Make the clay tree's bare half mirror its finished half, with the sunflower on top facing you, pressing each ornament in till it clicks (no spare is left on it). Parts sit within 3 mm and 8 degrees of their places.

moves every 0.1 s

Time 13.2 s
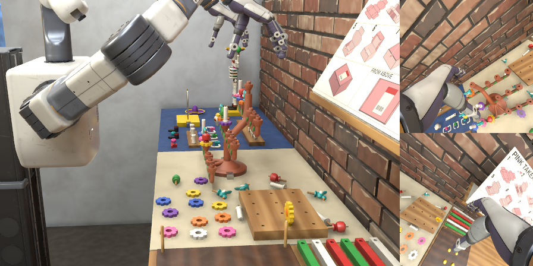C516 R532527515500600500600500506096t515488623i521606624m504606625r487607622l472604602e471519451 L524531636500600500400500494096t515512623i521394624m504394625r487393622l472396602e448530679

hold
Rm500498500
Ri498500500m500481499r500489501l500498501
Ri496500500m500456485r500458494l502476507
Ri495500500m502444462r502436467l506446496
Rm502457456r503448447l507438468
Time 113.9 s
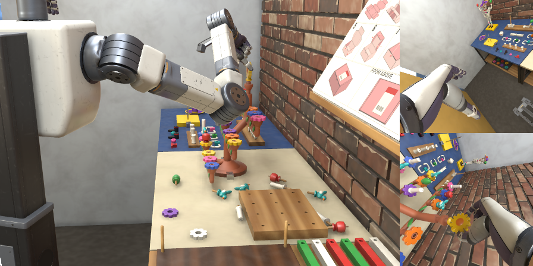C516 R544552648564577505495498600029t515515625i515574625m507545563r490543556l478541551e519567561 L359503674500600500473500404096t515512623i521394624m504394625r487393622l472396602e294502616

hold
hold
hold
R501501500t502529493i503473492m500500501r500500501
R500502500500501500500t503541486i505462485
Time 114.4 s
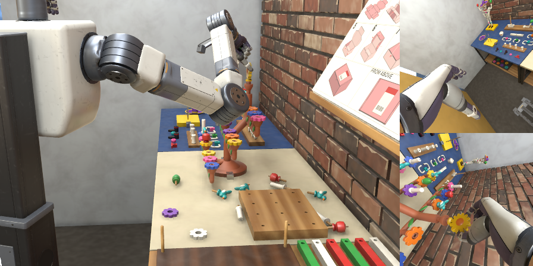C516 R544552648564576505495498600028t515516625i515573625m507545563r490543556l478541551e519567561 L359503673500600500473500404096t515512623i521394624m504394625r487393622l472396602e294502616

R500504500t503542486
R500507500500502500500t504542485i506460483m500500499r500500499
R500511501500503500500
R500514501499503500500
R501517501498503500500
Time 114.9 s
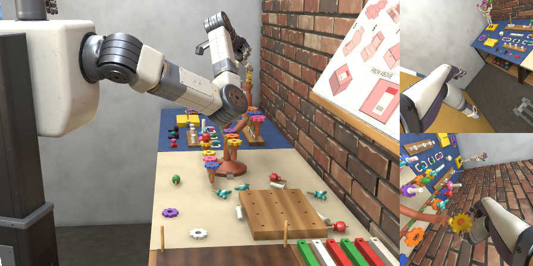C516 R543553648565576504499496600027t511518624i514575625m507545563r490543556l478541551e519569560 L359503673500600500473500404096t515512623i521394624m504394625r487393622l472396602e294502616

R502520502498503501500
R502521502498503501500
R503521502
R503521503497501502500
R504520503496501502500
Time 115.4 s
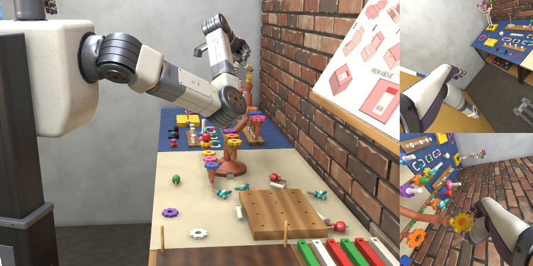C516 R543554647566575503503494600026t508520623i514577625m507545562r490543556l478541551e518570560 L358503672501600500473501404096t515512623i521394624m504394625r487393622l472396602e293502616

hold
hold
R503517503496499502500
R504513502496498502500
R504507502496496502500
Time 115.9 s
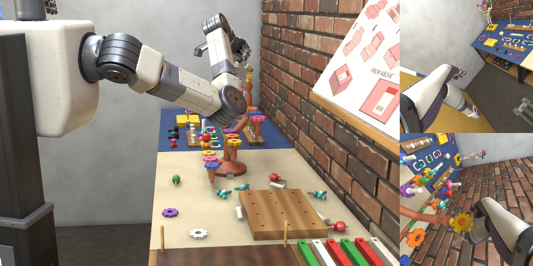C516 R543554647566575503502495600026t509519623i514576624m507545562r490543556l478541551e518570560 L359503673500600500473501404096t515512623i521394624m504394625r487393622l472396602e294502616

R503502502496496502500
R503499502497496501500
R502498502
R501498501499498500500t505540486i506458485
hold
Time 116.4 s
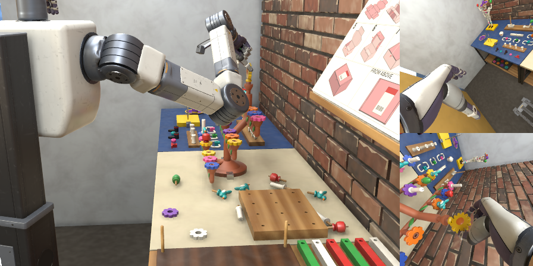C516 R543552648565576504497497600027t514518624i516575625m507545562r490543556l478541551e519568561 L359503673500600500473500404096t515512623i521394624m504394625r487393622l472396602e294502616

hold
hold
Rt502541485
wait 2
Rt500522495i502478495
R501500501500500501500t501500500i500499500
Rt500498500i500502500
R500498500500500500500t500497500i500504500
R498494499t500490499i500511500m500499503r500499502l500499501
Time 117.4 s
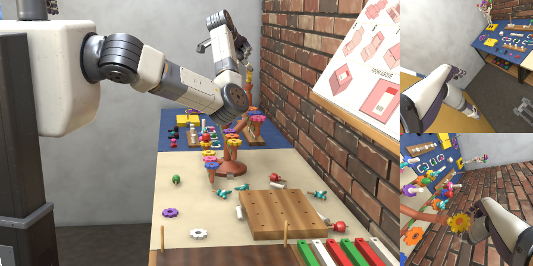C516 R543552648564577504497497600032t514514624i515578625m507545563r490543556l478541551e519568561 L359503673500600500473500404096t515512623i521394624m504394625r487393622l472396602e294502616

R496488497t500489500i500512500m500499507r500497503l501497503
R493481490t501493500i500506500m500498507r500498506l501498505
R491477481t501500500m500499507r500499504l500499503
R492478467502500502500t500503500m500500505l500500502
R494484455504501506500m500501504r500501504l500501503
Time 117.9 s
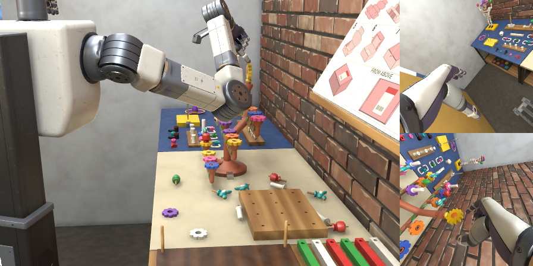C516 R540543639563577506496495600042t515508624i515586625m507543572r490540561l478539556e521565560 L359504674500600500473500404096t515512623i521394624m504394625r487393622l472396602e294502616

R496492449508502511500
R496498447511503517500l501500503
R494506450514503521500r500500502
R493511452515503524500r500499501e494531460
R491518455515503525500l500500501e485538462
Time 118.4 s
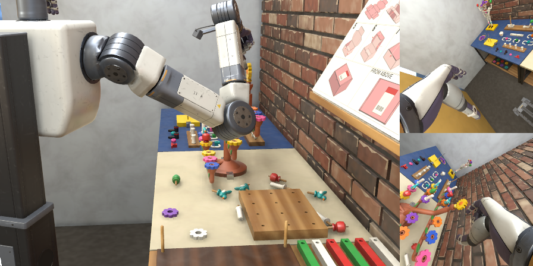C516 R536544617542589520504476597042t515508624i515586625m507544574r490541566l479539559e522575543 L359503673500600500473500404096t515512623i521394624m504394625r487393622l472396602e294502616

R490524456515503525500e478543461
R488532458515502526500e466549463
R487537459514502526500e454552468
R486544461513502527500
R484551463511501526500
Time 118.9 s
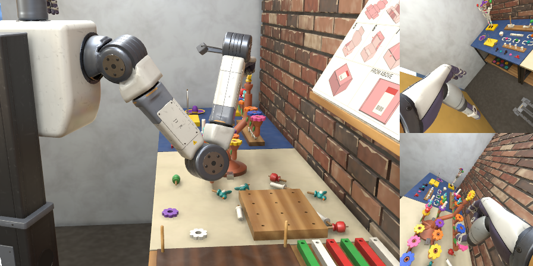C516 R528561596500590544523457587042t515508624i515586625m507544574r490540566l479539560e504599527 L359503673500600500473500404096t515512623i521394624m504394625r487393622l472396602e294502616

R483555466508501524500
R483557469506501522500
R483559474503501519500e438521466
R484561477500501517500e449509444
R485561481496501514500e465496428
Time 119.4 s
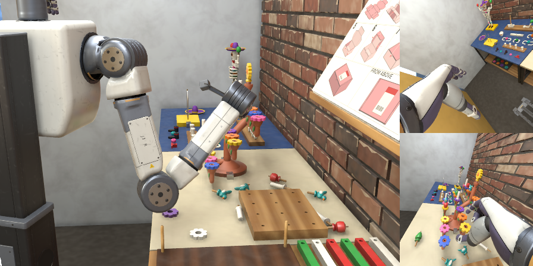C516 R519589583473582551539461584042t515508624i515586625m507544574r490540566l479539560e472613512 L359503674500600500473500404096t515512623i521394624m504394625r487393622l472396602e294502616

R486563483493501513500e477485423
R488564488490503510500e490478431
R491564493486504508500e495482454
R496562501483506505500e499493483
R501560508481507503500e502502505
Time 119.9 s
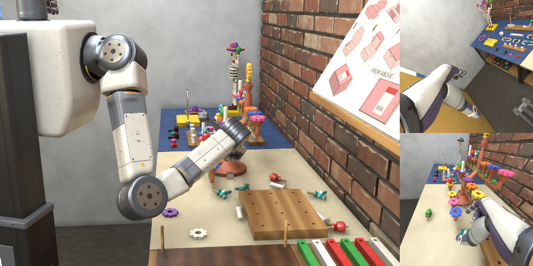C516 R514620579463586535548485586042t515508624i515586625m507544574r490540566l479539560e466606485 L359503673500600500473500404096t515512623i521394624m504394625r487393622l472396602e294502616

R507554515482507501500e507507517
R511546518485506499500
R511531516490504499500
R508518511
R504507506
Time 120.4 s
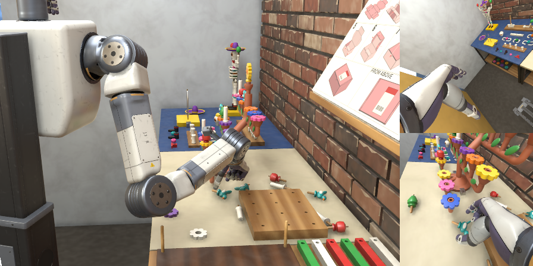C516 R518637585464591522555501584042t515508624i515586625m507544574r490540566l479539560e470609493 L360503674500600500473500404096t515512623i521394624m504394625r487393622l472396602e294502616

R502503503
hold
hold
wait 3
R499503500499500500500t500512500i499488500
R499506501
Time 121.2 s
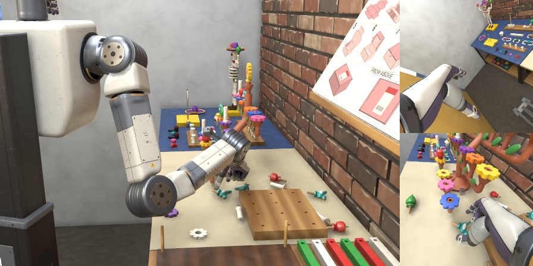C516 R518638586465591522555501584039t515510624i515584626m507544574r490540566l479539560e470609494 L359503673500600500473500404096t515512623i521394624m504394625r487393622l472396602e294502616

R498511502498500501500t500511500i500488500
R497514503t501503500i501495500
R497516503t501515497i502483496m500500498r500500498l500500498
R497515502499499500500t500502500i500499500m500500501r500500501l501500500
R498511501t501511498i501488497m500500499r500500499l500500499
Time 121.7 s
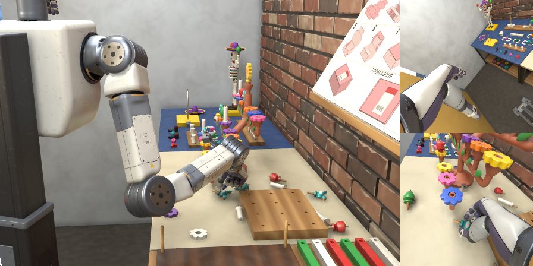C516 R517644587464591520554504584011t515527623i516564624m507544573r490540565l479539559e469609495 L359503674500600500473500404096t515512623i521394624m504394625r487393622l472396602e294502616

R499507501t500494502i499508502m500500501r500500501l500500501
Rt500496501
R500501500t499493501
hold
Rt500499500
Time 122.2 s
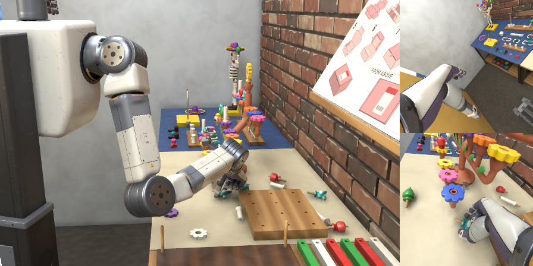C516 R517646587464591519554504584021t515522624i515571626m507544574r490540566l478539560e469609495 L359503674500600500473500404096t515512623i521394624m504394625r487393622l472396602e294502616

hold
Rt500506500i500494500
R500501500
Ri500494500
Rt500504500i500494500
Rt500504500i500494500
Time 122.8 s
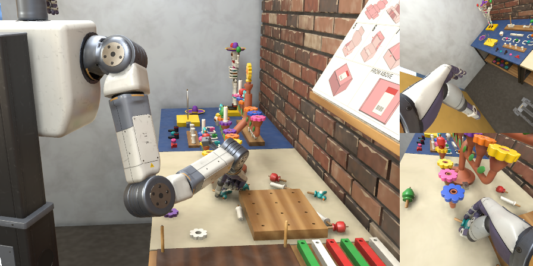C516 R517646587464591519554504584012t515527624i515566626m507544574r490540566l478539560e469609495 L359503673500600500473500404096t515512623i521394624m504394625r487393622l472396602e294502616

Rt500504500i501493500
Rt500504500i501493500
Rt500505499i501492498
R500500500t501512496i502487495m500500497r500500497l501500497
R500498500t502518494i503482493
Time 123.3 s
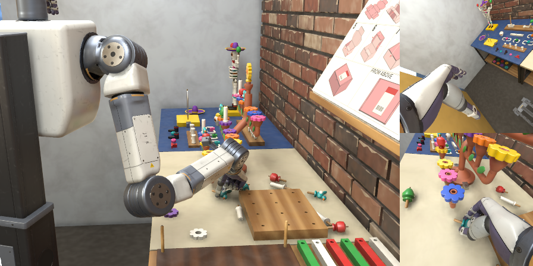C516 R517646587464591519554504584008t515529625i516560626m507544573r490540565l479539559e469609495 L359503673500600500473500404096t515512623i521394624m504394625r487393622l472396602e294502616

R501492498t501513496i501489496m500500497
R502483496502498498500t501508498i501494498m500500497r500500497l501500497
R500476492504495495500m500500497
R497472487506491491500m500500497r500500497
R493470481509486487500m500500497r500500497l500500498e493490473
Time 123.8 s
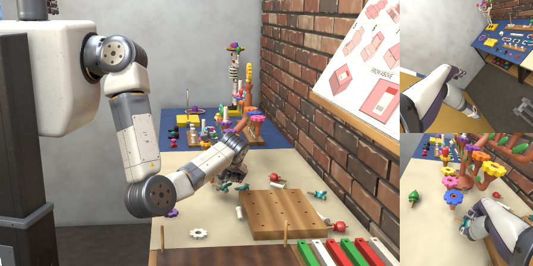C516 R517638584468592521549497587008t515530624i516561626m507544568r491540561l479539555e470608491 L359503674500600500473500404096t515512623i521394624m504394625r487393622l472396602e294502616

R490469477512483483500
R488467476513481481500t501508498i500492498m500500497l500501498
R487465476513480481500t502510497i501490497m500500497r499501498
R487462477513480481500t502512496i502489496
R488461480513480482500t502514496i502487495m500501498l500501499
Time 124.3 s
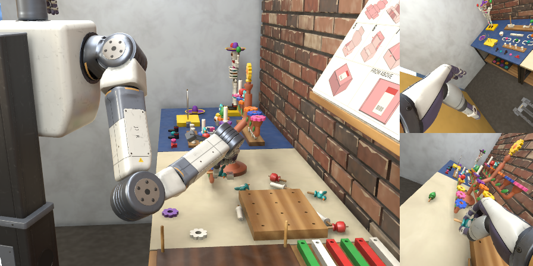C516 R512621573490594533514468594008t516530624i516561626m507544564r490541558l479540552e464599474 L359503673500600500473500404096t515512623i521394624m504394625r487393622l472396602e294502616

R491460484513480482500t501515496i502486495r500501499
R494459490513480482500t502517495i502484494l500501499e502490489
R498459496513480482500r500501499
R503461503513480482500r500501499
R507463511513480482500
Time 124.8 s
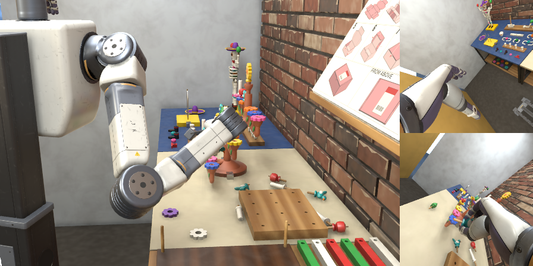C516 R510601570504586552471452583007t516530624i516560625m507545563r490542556l478541551e466594468 L359503673500600500473500404096t515512623i521394624m504394625r487393622l472396602e294502616

R512464518513480482500
R516465526513480482500t501514496i502487496r500501499
R520468533513480482500t501516495i502486495
R524471540513480482500t501514496i502487496
R527475545513480482500t501509498i501492498m500500499
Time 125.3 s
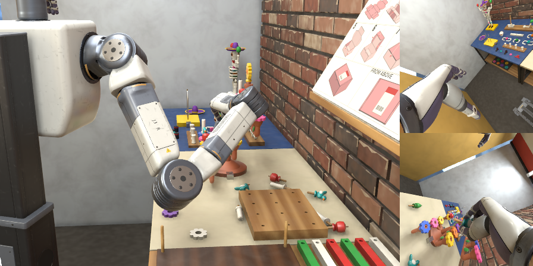C516 R518584584507570571432452555007t515530624i516560625m507545563r490543556l478542551e489595481 L359503673500600500473500404096t515512623i521394624m504394625r487393622l472396602e294502616

R530478550513480482500t501507498i501494498
R532481553513481482500m499500500r499500501
R533485555513481482500
R532489555513481482500m500500501
R531492553513481482500
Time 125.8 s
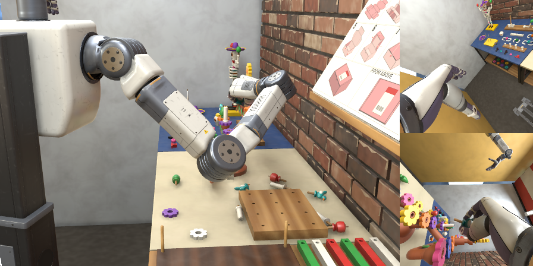C516 R534575610499552585407469518008t516530624i516561625m506545563r489543556l478542551e514588508 L359503673500600500473500404096t515512623i521394624m504394625r487393622l472396602e294502616

R530496550513482483500t501509498i501491498
R526498543513482483500t501511497i501489497r500500499
R520500535512483484500t501513496i502488496
R514501524510486487500t501514496i502486495
R508501515507491491500t502516496i503485495r500501500
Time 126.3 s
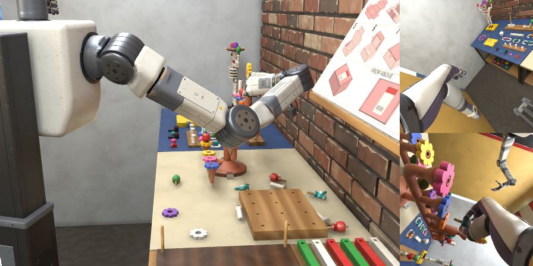C516 R545574629485536592401494486007t516530624i516560625m507545563r490543556l478541551e524576535 L359503674500600500473500404096t515512623i521394624m504394625r487393622l472396602e294502616

R504501507504495495500t501514496i502487496m500500499
R501501503501498497500t501509498i501492498
Rt501506498i501493498
R500500500i501493498m500500501
R500499500500500500500
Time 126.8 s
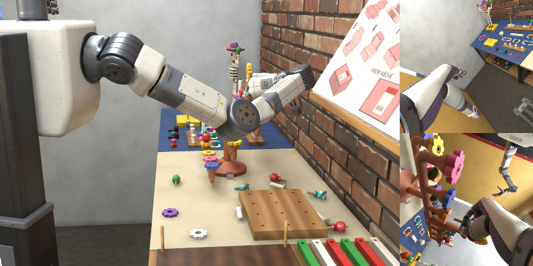C516 R545574631482534592402500481008t516530624i516561626m507545562r490543556l478541551e524574538 L359503673500600500473500404096t515512623i521394624m504394625r487393622l472396602e294502616

Rt500507498
R500500500
hold
hold
R500501500
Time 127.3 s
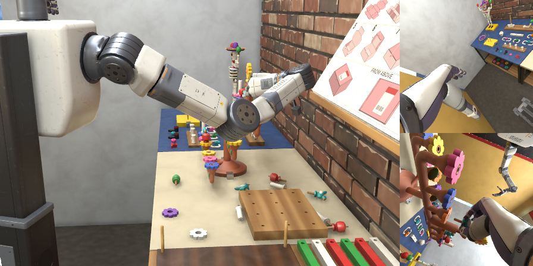C516 R545574631482534592402500481008t516530624i516561625m507545563r490543556l478541551e524574538 L359503674500600500473500404096t515512623i521394624m504394625r487393622l472396602e294502616

R499503500
R499506501500500501500
R498509501499500501500
R498511501499500501500
R499512500
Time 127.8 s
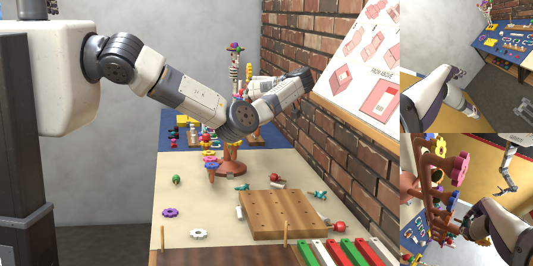C516 R545577631482535592402499481008t516530624i516561625m507545563r490543556l478541551e523575538 L359503674500600500473500404096t515512623i521394624m504394625r487393622l472396602e294502616

R500514500
R500514500
R500513500
R500509500
hold
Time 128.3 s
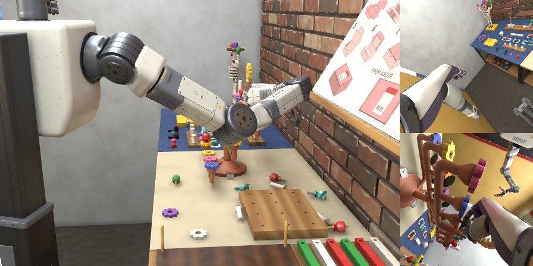C516 R545583631481535592402499481008t516530624i516561625m507545563r490543556l478541551e522577538 L359503674500600500473500404096t515512623i521394624m504394625r487393622l472396602e294502616

hold
hold
R500500500t500506499i501494499
R500500500499500500500t500502500i500498500
Rt500499500i500501500
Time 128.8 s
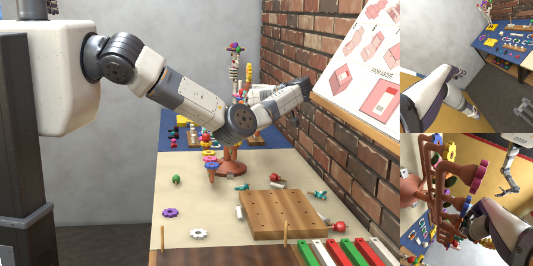C516 R545583631481535592402499481009t516529624i515561626m507545563r490543556l478541551e522577538 L359503673500600500473500404096t515512623i521394624m504394625r487393622l472396602e294502616

R500500500500500500500t500497500i500503500
R500500499t500495500i500505500
R501499497t500489500i500513499m500500502r500498503l500500503
R502498491i499511499m500497505r500499503l500499503
R503497484500501501500t499496500i499507500m500498508r500498506l501498506e503501482
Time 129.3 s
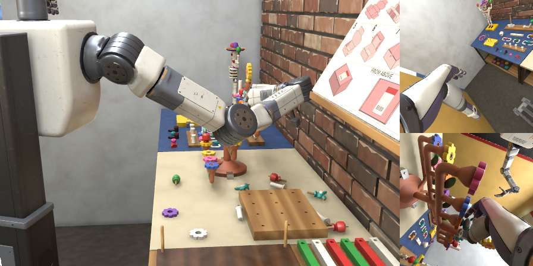C516 R545583630482535592402499481023t516520624i515572625m507544565r490542558l478541553e522577537 L359503674500600500473500404096t515512623i521394624m504394625r487393622l472396602e294502616

R504495479499505501500i500502500m499499507r500499503l500499503
R504492478498511501500m499501506r500500502l500500503
R499489483496517502500r500500502l500500502
R495486490495523503500
R490484496494526503500r500500502
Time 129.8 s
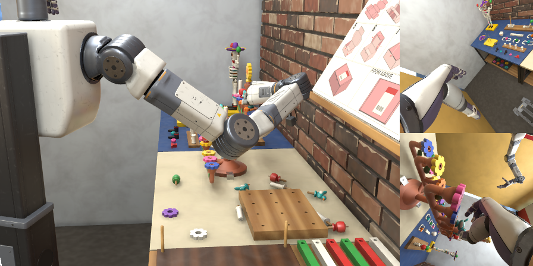C516 R546579622500539592400495502024t515520624i515574625m506543574r490541563l478540558e521581521 L360503673500600500473500404096t515512623i521394624m504394625r487393622l472396602e294502616

R488484500494527503500r500500502l501500501
R486485502494528503500
R486487504494528503500
R487488506494528503500r500499501l500499501
R489490508494527504500
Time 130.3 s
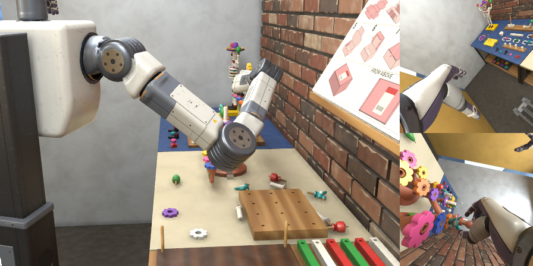C516 R542573622539550577413494548024t515520624i515574625m506543574r490541565l479539559e519582508 L359503673500600500473500404096t515512623i521394624m504394625r487393622l472396602e294502616

R491492510494527504500
R493495512494527504500
R496497513494528503500e504500524
R498499514494529503500
R500501515494527503500
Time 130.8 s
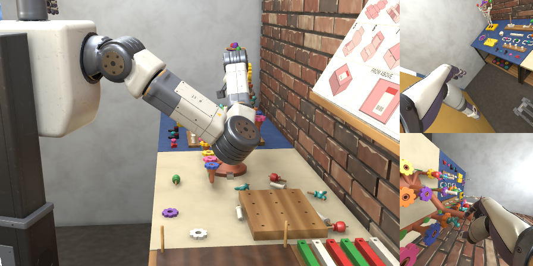C516 R540571627565560547444497582024t515520624i515574625m506543574r490540566l478539560e521580515 L359503673500600500473500404096t515512623i521394624m504394625r487393622l472396602e294502616

R501502514495524503500
R501502511497517502500
R500501507498511501500
R500501503499506500500
hold
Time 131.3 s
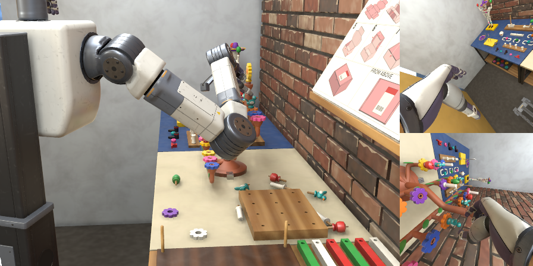C516 R540572631573564525467500595024t515520624i515574625m506543574r490540566l478539560e520582528 L359503674500600500473500404096t515512623i521394624m504394625r487393622l472396602e294502616

hold
hold
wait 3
R501502500500497500500t500504500i500496500
R503504500500494500500
R505509500500489500500
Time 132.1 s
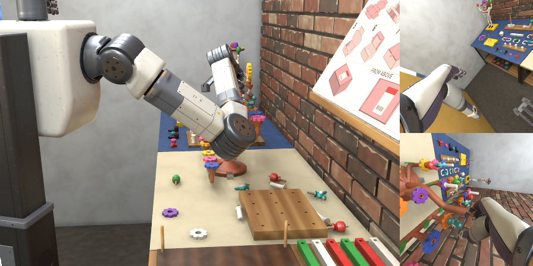C516 R540572631572564527465500594020t515522624i515572625m506543574r490540566l478539560e521582527 L359503674500600500473500404096t515512623i521394624m504394625r487393622l472396602e294502616

R507511500500485501500t501509499i501492499m500500499l501500499
R508514500501486501500t500501500i499499500m500500501l501500500
R508514501501490500500t501510498i501490498m500500499r500500499l500501499
R506513501501495500500t499496501i499502501m500500501r500500501l500501500
R503509502500498500500
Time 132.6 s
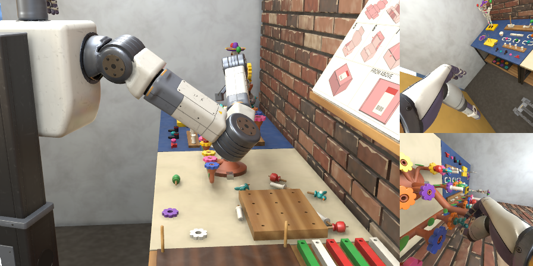C516 R544578632566563541448499585009t516530623i516565624m506543573r490540565l479539559e522580519 L359503673500600500473500404096t515512623i521394624m504394625r487393622l472396602e294502616

Rt499494501i499505501r500500501l500500501
hold
R500500500
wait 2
R500501500t501506500i500495500
R501501500
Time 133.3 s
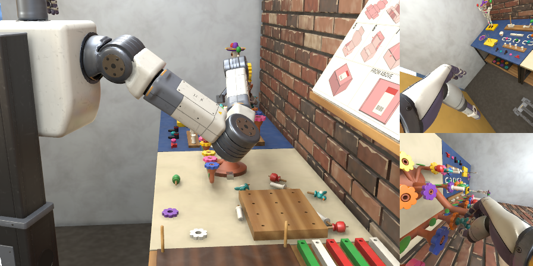C516 R544580632565564541448499585016t515525624i515569625m506543574r490540566l478539560e522580519 L359503673500600500473500404096t515512623i521394624m504394625r487393622l472396602e294502616

Rt500506500i500495500
Rt500504500i500495500
Rt499504500i500495500
Rt500505500i500495500
Rt500502499i500497499
